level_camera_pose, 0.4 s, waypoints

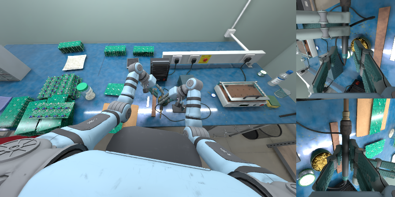R 99 562 338, -55 83 8, -82 -56 12, 15. L 74 538 395, 61 79 -10, -78 62 12, 36. Camera 733, 0 84 54, 100 0 0
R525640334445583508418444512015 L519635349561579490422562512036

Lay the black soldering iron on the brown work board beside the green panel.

R525640334445583508418444512000 L523640347561579491422562512036
